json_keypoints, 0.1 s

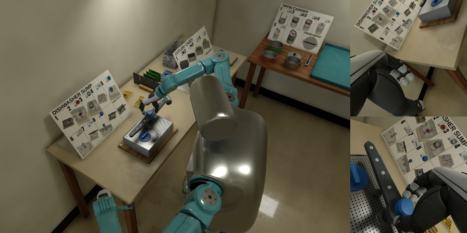R 446 -341 146, -1 0 -100, 97 24 -1, 38, tips 15 20 124, 24 73 125, 6 73 125. L 418 239 168, 0 0 -100, -64 77 0, 42, tips 15 -19 125, 24 -76 125, 6 -75 125. Base. Camera 62 694 1241, 16 -68 -71, -96 -26 4
{"right": {"points": [447.5, -340.6, 265.6, 418.0, -348.1, 146.0, 473.9, -334.3, 145.2], "thumb": [15.2, 20.5, 124.0], "index": [23.6, 73.1, 125.3], "middle": [6.2, 72.8, 125.3]}, "left": {"points": [418.5, 238.9, 287.9, 398.4, 263.1, 168.1, 437.9, 215.5, 167.8], "thumb": [15.0, -18.6, 124.8], "index": [23.7, -75.6, 125.3], "middle": [6.2, -75.4, 125.4]}, "base": [0.0, 0.0, 0.000]}

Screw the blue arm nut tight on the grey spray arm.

{"right": {"points": [447.8, -342.3, 265.6, 423.3, -358.6, 145.8, 471.8, -327.3, 145.5], "thumb": [14.9, 20.2, 124.0], "index": [23.5, 73.3, 125.3], "middle": [6.2, 72.9, 125.3]}, "left": {"points": [418.5, 239.1, 288.0, 398.4, 263.4, 168.1, 438.0, 215.6, 167.8], "thumb": [14.9, -18.8, 124.8], "index": [23.8, -76.4, 125.3], "middle": [6.1, -75.4, 125.3]}, "base": [0.1, -0.2, 0.000]}
